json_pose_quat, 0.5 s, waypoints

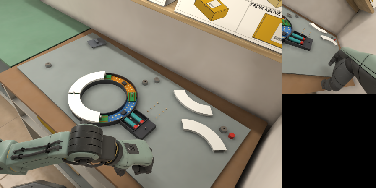R 409 -338 847, -1 -3 -100, 91 -42 0, 38, tips 19 17 149, 20 96 150, 8 52 89, -13 48 80. Base. Camera 168 -549 1510, 53 45 -72, 68 -73 5
{"arm": {"position": [0.409, -0.338, 0.847], "rotation": [0.009, 0.843, 0.538, -0.014], "gripper": 0.038, "thumb": [0.019, 0.017, 0.149], "index": [0.020, 0.096, 0.150], "middle": [0.008, 0.052, 0.089], "ring": [-0.013, 0.048, 0.080]}, "base": [0.000, 0.000, 0.000]}

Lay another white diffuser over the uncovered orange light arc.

{"arm": {"position": [0.603, -0.381, 0.847], "rotation": [0.041, 0.761, 0.645, -0.048], "thumb": [0.020, 0.017, 0.149], "index": [0.019, 0.096, 0.150], "ring": [-0.013, 0.048, 0.079]}, "base": [0.000, 0.000, -0.001]}
